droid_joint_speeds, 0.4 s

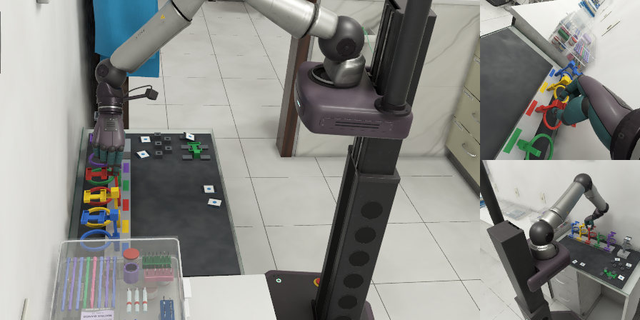R joints -5 68 3 67 -135 -55 57, 606 174 949, 4 1 -100, -15 99 1, 5, tips 16 32 124, 16 59 126, 7 45 63, -10 43 56, -22 42 51. Torso joints 855. Base. Camera 403 1453 1812, -7 -84 -54, -100 2 9

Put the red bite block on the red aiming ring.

[0.00, -0.01, 0.00, 0.01, 0.01, 0.02, -0.02, 1.00, -0.003, -0.021, 0.009, -0.004, 0.022, 0.011, 0.000, 0.000, 0.000, 0.000, 0.000, 0.000, 0.000, 0.000, 0.000, -0.001, 0.000, 0.000, 0.000]
